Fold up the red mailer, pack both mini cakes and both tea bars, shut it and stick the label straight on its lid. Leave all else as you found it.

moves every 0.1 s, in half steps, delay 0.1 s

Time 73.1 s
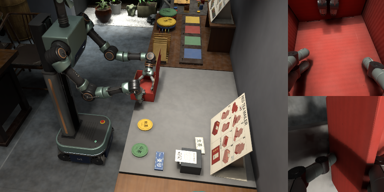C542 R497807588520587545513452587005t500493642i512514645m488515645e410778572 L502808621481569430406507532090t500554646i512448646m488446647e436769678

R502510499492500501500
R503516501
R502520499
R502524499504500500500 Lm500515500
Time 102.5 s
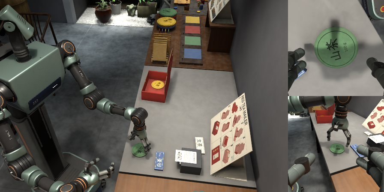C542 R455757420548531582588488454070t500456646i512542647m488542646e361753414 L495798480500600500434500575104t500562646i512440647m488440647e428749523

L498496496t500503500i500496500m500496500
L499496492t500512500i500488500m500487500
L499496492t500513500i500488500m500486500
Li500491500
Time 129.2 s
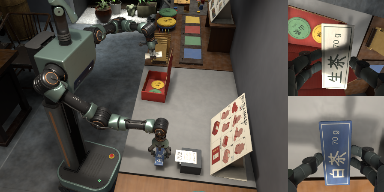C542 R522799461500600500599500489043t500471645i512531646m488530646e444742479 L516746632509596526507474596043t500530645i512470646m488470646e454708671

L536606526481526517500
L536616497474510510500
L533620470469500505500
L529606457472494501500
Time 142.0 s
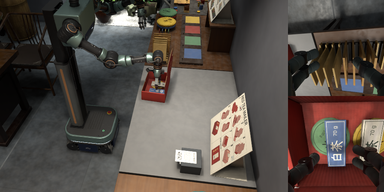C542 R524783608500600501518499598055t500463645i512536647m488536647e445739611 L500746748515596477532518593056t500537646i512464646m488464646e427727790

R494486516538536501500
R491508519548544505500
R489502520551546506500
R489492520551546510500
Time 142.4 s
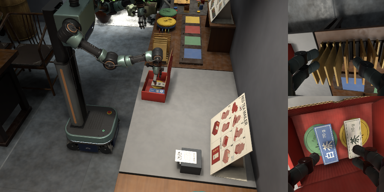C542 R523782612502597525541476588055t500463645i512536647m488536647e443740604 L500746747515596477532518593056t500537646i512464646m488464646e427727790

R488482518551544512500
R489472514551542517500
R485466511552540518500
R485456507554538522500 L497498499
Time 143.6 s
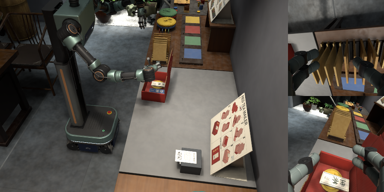C542 R514750613512527595597476494056t500463645i512536647m488536647e430745577 L500747747515596477532518593056t500537646i512464646m488464646e427727790

R468410457554504537500
R478442470535502524500
R490478487515500509500
R496496500
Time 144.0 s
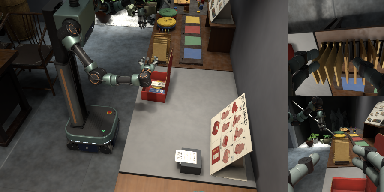C542 R509735606513501599599501487056t500463645i512536647m488536647e426745572 L500746747515596477532518593056t500537646i512464646m488464646e427727790

hold
hold
hold
B503498499
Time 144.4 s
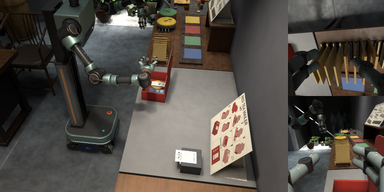C542 R509735606512500599599501488056t500463645i512536647m488536647e426745572 L500746747515596477532518593056t500537646i512464646m488464646e427727790

B512492496
B526483493
B538474489
B546468486
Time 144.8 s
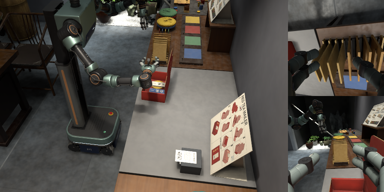C542 R515734598514501599599500486056t500463645i512536647m488536647e433745564 L508746739515596476533518593056t500537646i512464646m488464646e437728782

B550466485
B547468486
R494494505 B541472488
B531479491
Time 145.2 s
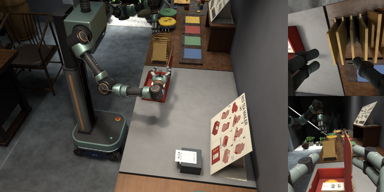C542 R532736574518500598598501482056t500463645i512536647m488536647e446745546 L530747716513596476537517591056t500537646i512464646m488464646e459727764

B518488494
hold
hold
hold
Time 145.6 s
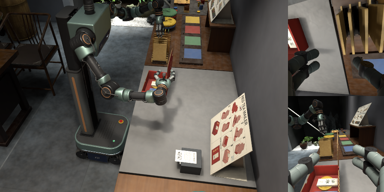C542 R534735570519500598598500481056t500463645i512536647m488536647e448745542 L534746711513596476538517591056t500537646i512464646m488464646e464726760

hold
hold
hold
hold
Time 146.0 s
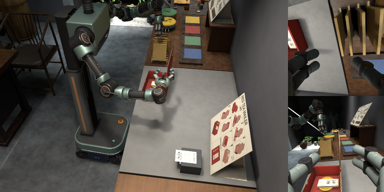C542 R534735570519500598598501481056t500463645i512536647m488536647e449745542 L534747711513596476538518591056t500537646i512464646m488464646e464727759

hold
hold
hold
R503518497t500503500i500497500m500497500 L502506475481484515500t500496500i500503500m500503500
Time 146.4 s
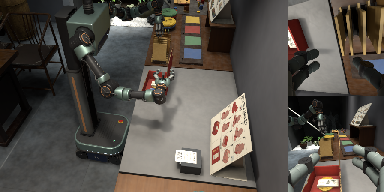C542 R533735570519500598598500481056t500463645i512536647m488536647e449745542 L534746712514596476538518591056t500537646i512464646m488464646e464727759

R506534495t500511500i500488500m500488500 L506512449463470530500t500488500i500512500m500512500
R505528496t500512500i500488500 L511512436455462537500t500488500i500512500
Rt500511500i500488500m500489500 L512508438456462539500t500489500i500512500m500511500
Rt500503499i500497499m500497499 L513502440458462543500i500505500m500505500
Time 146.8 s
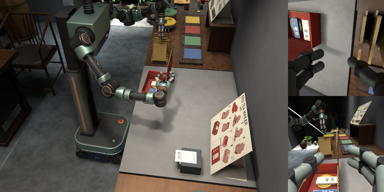C542 R535740570519500598598500481033t500475645i512524647m488525647e450745543 L536749700500587451508549587033t500525646i512475647m488475646e469735751

R496498500t500502500i500497500m500497500 L513498440459462547500t500498499i500501500m500501500
Rt500503499i500497499m500497499 L515494441462464548500t500494498i500503499m500504499
Rt500509498i500493498m500493498 L519492444465466549500t500499500i500502500m500502500
R498498501t500500501i500499500m500499500 L521490445465468553500t500495499i500504499m500503499
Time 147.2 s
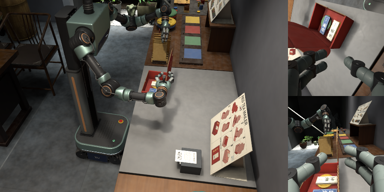C542 R535740570519500598598500481024t500479644i512520646m488520646e450745543 L540748687490568428468567567024t500520645i512478646m488479646e474740741

Rt500504499i500496499m500496499 L520488447467470554500t500491497i500507498m500506498
Rt500497501i500502501m500502501 L519486450470472555500t500502500i500500501m500500501
Rt500498501i500502501 L521484449471474559500i500498501m500498501
L521486449472476561500
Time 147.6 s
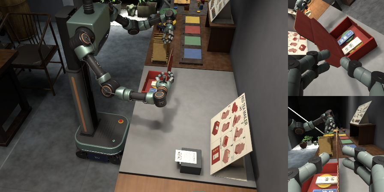C542 R535740570519500598598500481024t500479645i512520646m488520646e450745543 L544745676483544412430558542022t500519644i512481646m488481646e478743732

Rm500501501 L521486449473480562500t500503501
L522486451474484564500
L521486453474486564500
L520486452475490566500
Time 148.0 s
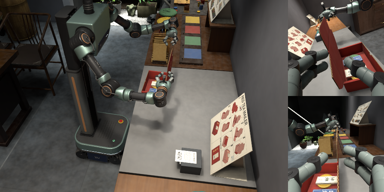C542 R535740570519500598598500481026t500478645i512521646m488521647e450745543 L549742665480517403406526523026t500522645i512479647m488479646e482745722

L517488455477494561500
L508490470487496539500
L500496489496498515500
hold
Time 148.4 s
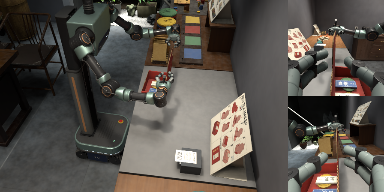C542 R535740569519500598598500481026t500478646i512521646m488521647e450745543 L552740659481500402402499519026t500522645i512479647m488479646e484745717

hold
hold
hold
L500500500
hold
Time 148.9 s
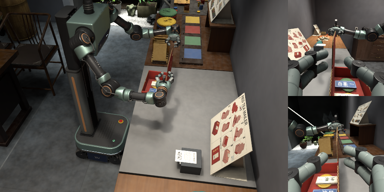C542 R535740570519500598598500481026t500478646i512521646m488521647e450745543 L552740659481500402402500519026t500522645i512479647m488479646e484745717

hold
hold
R507506534501488497500 L497508464499516498500
R515516568500476496500 L498516426498532496500
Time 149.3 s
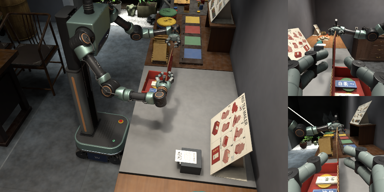C542 R535741574514500599599499486026t500478646i512521646m488521647e452745544 L552741655474500403403501526026t500522645i512479647m488479646e486744714

R520512579498480496500 L494512413498528496500
R517506571 L488504424
R507498560 L480498441502502499500
R502494549 L479494453
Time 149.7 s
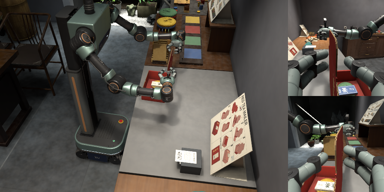C542 R539742588508500600600498492026t500478646i512521646m488521647e458745554 L550743640465500406406502535026t500522645i512479647m488479646e491741701

R500494530 L486496469
R503498512
hold
hold
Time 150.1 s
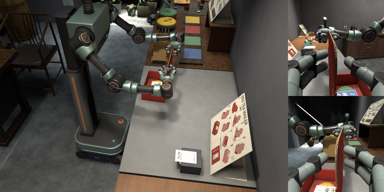C542 R540742590508501600600498492026t500478646i512521646m488521647e458745556 L550743637465500406406502535026t500522645i512479647m488479646e490742699

Rt500503500i500497500m500496500 L496496502t500497500i500503500m500503500
Rt500505500i500495500m500495500 Lt500496500i500505500m500505500
Rt500505500m500495500 Lt500496500
Rt500505500i500495500m500495500 Lt500496500i500505500m500505500
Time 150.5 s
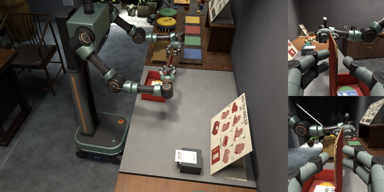C542 R539742590508501600600498492017t500482645i512517646m488516647e458745556 L549742637465500406406502535018t500518645i512483647m488483646e490742699

Rt500505500i500495500m500495500 Lt500496500i500505500m500505500
Rt500505500i500495500m500495500 Lt500496500i500505500m500505500
Rt500505500i500495500m500494500 Lt500496500i500505500m500505500
Rt500505500i500495500m500494500 Lt500496500i500505500m500505500
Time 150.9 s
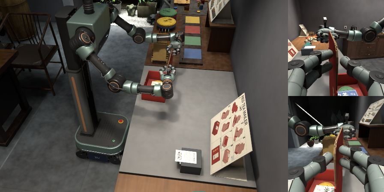C542 R539742590508501600600498492007t500488646i512512647m488511647e458745556 L550742637465500406406502535009t500514645i512488647m488488647e490742699

Rt500505500i500495500m500494500 Lt500496500i500505500m500505500
Rt500505500i500495500m500495500 Lt500496500i500505500m500505500
Rt500501500i500497500m500498500 Lt500496500i500505500m500505500
R496498502t500512494i500492496m500490495 Lt500499500i500501500m500501500
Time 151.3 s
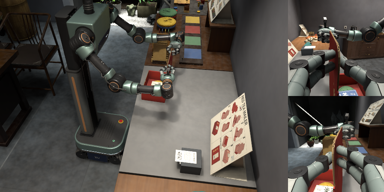C542 R539742590508501600600498492000t500491646i512507647m488507647e458745556 L550742637466500406406502534001t500511646i512493647m488493647e490742699

Rt500525485i500482490m500481489 Lt500489495i500509496m500509496
Rt500533476i500475484m500473483 Lt500477486i500519490m500518490
Ri500476486m500474485 L496498500499500498500t500468478i500526484m500526484
R494498501498500490500t500532478m500474485 L495498502498500490500
R489498500495500478500 L491498504495500478500i500526485
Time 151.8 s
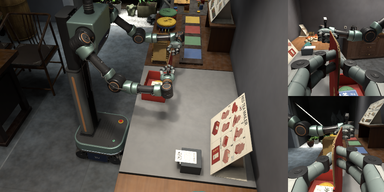C542 R539742591508501600600498492000t500492645i512506646m488506646e458746556 L549742637466500406406503534000t500508644i512494646m488495646e490743699

R484500503493498464500 L485500505493500464500m500524486
R479502503491498456500 L481500506490500454500
R477504503487500447500 L477504508489502446500
R477508503486500438500 L477508508487502440500
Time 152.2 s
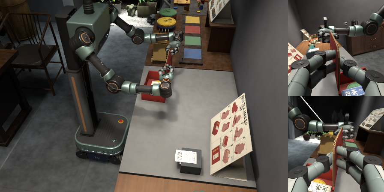C542 R536742591508504600596471493000t500492645i512507646m488505646e455748556 L547743637466504406410529533000t500508644i512494646m488495646e486746700

R477512503483500433500 L477512508485502432500
R479516503482500431500 L479516507484500430500
R481520502481500428500 L481520506483500427500
R483524501483500427500 L483524506484500426500
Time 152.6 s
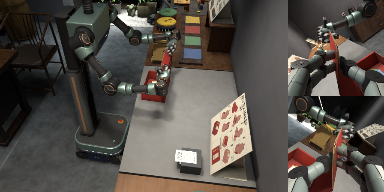C542 R532745592512510599571430498000t500492645i512507646m488505646e448753556 L542745638470509405434570528000t500508644i512493646m488495646e481751703

R486526502483500429500 L485526505485500428500
R487528501483500427500 L487528506484500426500
R491526500482500429500 L491528504485500428500
R494528501481500428500 L493530503485500428500
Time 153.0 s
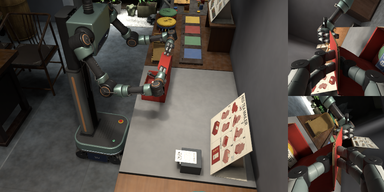C542 R529750593519513597521403509000t500493645i512507646m488506646e442756556 L539750639477513404485597517000t500508644i512494646m488495646e475755706

R497530499481500428500 L497530503485500428500
R501530497482500425500 L501532502484500424500
R504526498483500433500 L503528501485500432500
R504520498486500449500 L504522500490500448500
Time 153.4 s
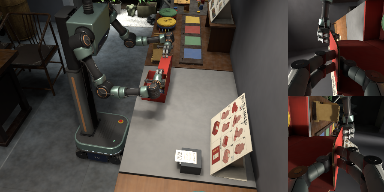C542 R529755593525513596476405519000t500493645i512507646m488506646e438759556 L539755639483513402529595507000t500508644i512494646m488494646e471757707

R504516498490500463500 L504518500494500461500
R504512498493500475500 L503514501495500474500
R501506497496502486500 L503508501499500487500
hold
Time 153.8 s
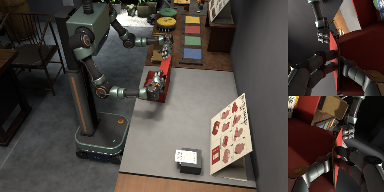C542 R530758593528511595453415524000t500493645i512507646m488506646e437759557 L540757639485511402552585502000t500508644i512494646m488494646e470758707

L501504502502498499500
hold
hold
R496490500507500534500t500526484i500480490m500478489 L495492502508500533500t500475485i500522488m500520489
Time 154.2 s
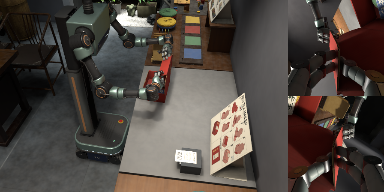C542 R530758593529511595452416524000t500493645i512506646m488506646e437759557 L540757639486511402553585502000t500508644i512494646m488494646e470758707

R491478500514500566500t500511495i500492497m500491496 L493480503516500565500t500490495i500509496m500508496
R493470499518500580500t500499500i500501500m500501500 L495474504520500579500t500501500i500499500m500499500
R498470495519500581500t500498500i500502500m500502500 L499472507521500581500t500502500i500498500m500498500
R500468485520500585500t500497500i500503500m500503500 L505468515521500587500t500503500i500497500m500498500
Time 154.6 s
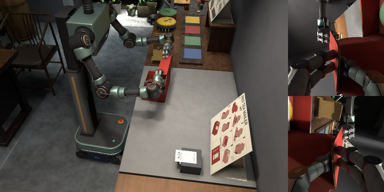C542 R529754593523514596492402516000t500490646i512508646m488508647e440758556 L539754639480513403514598511000t500509645i512492647m488492646e473756706

R499468472520500583500t500497499i500504499m500503499 L509468525520500585500t500504499i500497499m500498499
R496472462517498571500t500489500i500511500m500512499 L514472536517500571500t500511500i500487499m500488499
R492478453512498556500 L516478545514502555500t500509501i500489500m500486500
R488484440509498540500i500509501m500509500 L518484560509502540500t500507501m500490500
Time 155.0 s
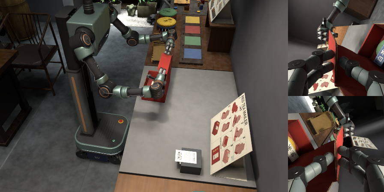C542 R529748586515512598545411504014t500483645i512515646m488515646e445753550 L542748645473513405461589523015t500517644i512485646m488485646e480751709

R485488428507500530500 L520488570507500530500t500503501m500497501
R488494429507504530500 L519494568509496529500
R494502442505508535500t500499500 L518502555513492534500
R500520452500516550500 L521518543520484546500t500501500
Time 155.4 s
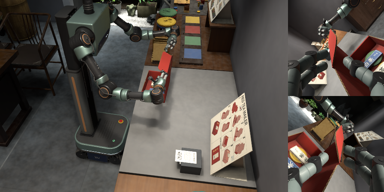C542 R527746572514511598565424500025t500479645i512521647m488521646e445748542 L546747658471512405441576527025t500521645i512479646m488479647e483746716

R506536456496522565500 L527536536530478557500
R512550462493528573500 L528550529538472562500
R515556465492532576500 L529554526541468563500
R514554472490530570500 L525554522539470559500
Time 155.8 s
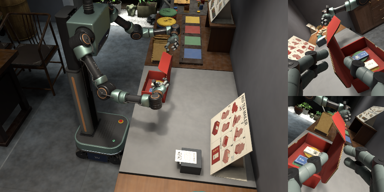C542 R530755563522523595591461488026t500478645i512521647m488521646e443747539 L552755666480523405412539527025t500522645i512479646m488479647e484744719

R512544477491526559500 L520546515533474549500
R509526490495518537500 L511528506523482531500
R504514500498512521500 L503514497512488517500
R504504520499506507500 L494502481505494506500
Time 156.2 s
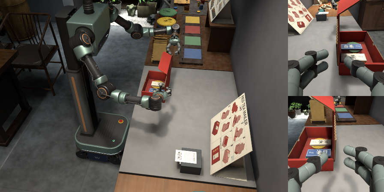C542 R532764559526536589596495474026t500478645i512521647m488521646e444747539 L556764668486537408402505517026t500522645i512479646m488479647e484744719

R505498535 L489498465
R508496551499502498500 L484498450501498497500
R510498557498504496500 L484498444500496496500
R507498541 L487498460
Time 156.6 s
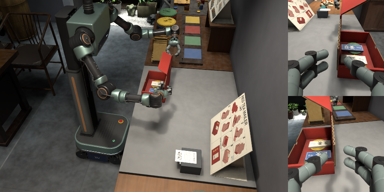C542 R534764567528537588596496471026t500478645i512521647m488521646e443750544 L554764660488538408401504514026t500522645i512479646m488479647e481748715

hold
hold
R498498501
hold
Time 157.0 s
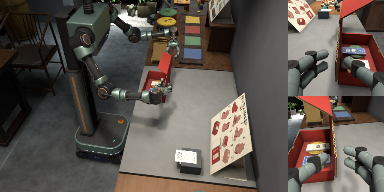C542 R535764571529537588595495470026t500478645i512521647m488521646e443751545 L554764657490538408401505513026t500522645i512479646m488479647e480749714

L498496501
hold
L498496501
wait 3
Rt500505500i500495500m500496500 Lt500495500i500505500m500506500
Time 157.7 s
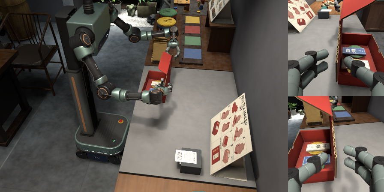C542 R535764571529537588595495470026t500478645i512521647m488521646e443751545 L554764657490538408401505513026t500522645i512479646m488479647e480749714

hold
Rt500505500i500495500m500496500 Lt500495500i500505500m500506500
Rt500505500i500495500m500496500 Lt500495500i500505500m500506500
Rt500505500i500495500m500496500 Lt500495500i500505500m500506500
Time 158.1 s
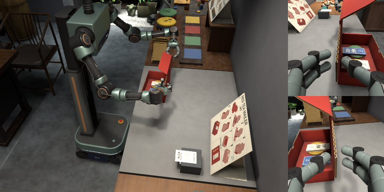C542 R535764571529537588595495470016t500484645i512515647m488517646e443751545 L554764657490538408401505513014t500516645i512485647m488486647e480749714

Rt500505500i500495500m500496500 Lt500495500i500505500m500506500
Rt500505500i500495500m500496500 Lt500495500i500505500m500506500
Rt500505500i500495500m500496500 Lt500495500i500505500m500506500
Rt500505500i500495500m500495500 Lt500495500i500505500
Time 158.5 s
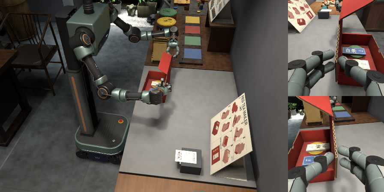C542 R535764571529537588595495470004t500490646i512510647m488512646e443751545 L554764657490538408401505513002t500511646i512490647m488492647e480749714

Rt500505500i500495500m500495500 Lt500500499i500505500m500502499
Rt500499500i500499500m500495500 Lt500493497i500505498m500507497
Rt500499499m500495500 Lt500481489i500514492m500517491
Rt500509496i500493497m500496498 Lt500469481i500522487m500525486
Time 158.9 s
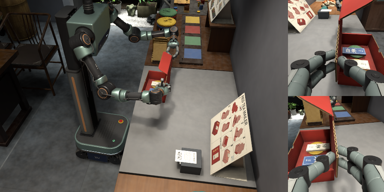C542 R535764571529537588595495470001t500490646i512509647m488508647e443751545 L554764657490538408401505513000t500509645i512494646m488494647e480749714

Rt500523488i500483492m500487493 Lt500468478i500524486m500526484
Rt500533479i500475486m500479487
Rt500533477i500472484m500475485 Lm500526484
R491498504501508502500t500532478 L490498502499492503500t500470479
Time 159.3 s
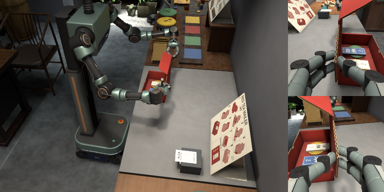C542 R535764571530537588595495470000t500494645i512507647m488507646e443751545 L554764657490538408401505513000t500508644i512494646m488495646e480749714

R479498512503524507500 L476498500500476509500
R467500519504540509500 L463498497500460511500
R461500526504550509500 L456498494500450509500
R466500531507552506500 L455500487497448508500
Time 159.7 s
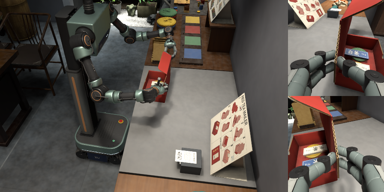C542 R530764573548538579585501448000t500494644i512507647m488508646e426757544 L549764657510539408401500489000t500507644i512494646m488493646e465757722

R472500535509552505500 L459500481492446508500
R481500530510540502500 L470498481492458506500
R491500519506522499500 L483498486
hold
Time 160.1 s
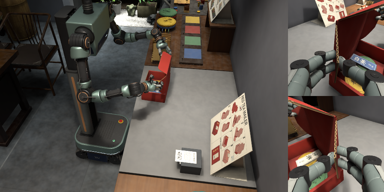C542 R526764577568536564567505426000t500494645i512507647m488507646e410762547 L543764655535537414408496461000t500507644i512494646m488494646e449761726

hold
L498498495498500501500
hold
hold
